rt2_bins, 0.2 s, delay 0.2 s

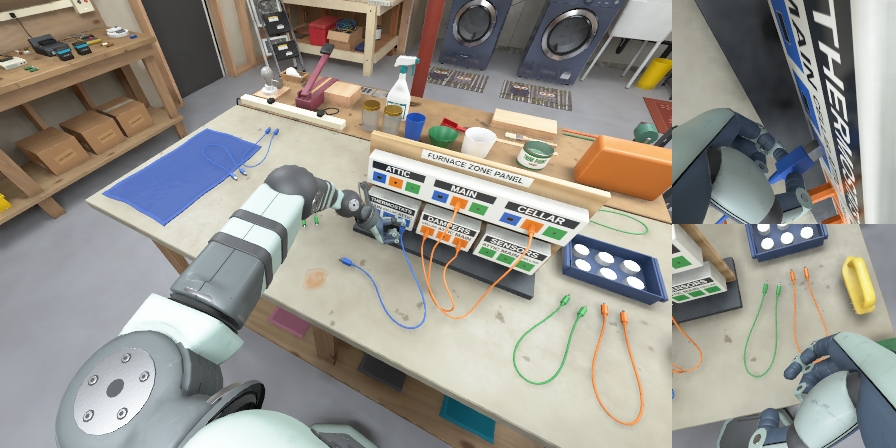R 462 -335 347, -20 79 -58, 58 -38 -72, 20, tips 13 17 91, 14 62 92, 5 37 62, -8 34 55. L 653 144 75, 55 -83 -8, 13 -1 99, 4, tips 15 -27 91, 15 -48 92, 5 -38 53, -8 -37 47. Base. Head 32 49. Camera 121 40 680, 56 35 -75, 53 -85 0

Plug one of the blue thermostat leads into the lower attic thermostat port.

0 128 128 128 128 128 128 191 128 128 128 128 128 128 128 128 128 128 128 128 128 128 128 128 128 128 253 128 128 128 128 128 128 128 128 128 128 128 128 128 128 128 128 128
